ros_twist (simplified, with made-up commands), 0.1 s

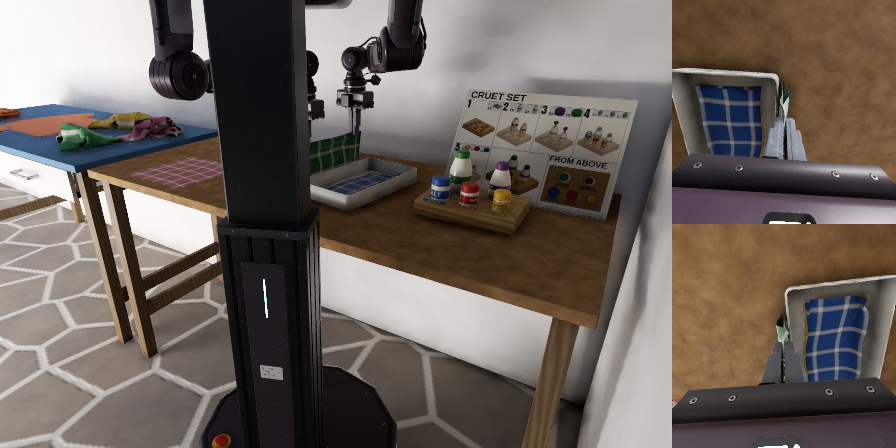R 530 -68 940, 0 0 -100, -56 -83 0, 2. L 359 46 939, 0 1 -100, 56 83 1, 2. Base. Camera -814 -247 1232, 90 16 -41, 17 -99 -1

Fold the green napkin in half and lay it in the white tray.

right_twist: {linear: {x: 0.000, y: 0.000, z: 0.000}, angular: {x: 0.00, y: 0.00, z: 0.00}}
right_gripper: {position: 0.003}
left_twist: {linear: {x: 0.000, y: 0.000, z: 0.000}, angular: {x: 0.00, y: 0.00, z: 0.00}}
left_gripper: {position: 0.003}
cmd_vel: {linear: {x: -0.022, y: -0.085}, angular: {z: 0.06}}
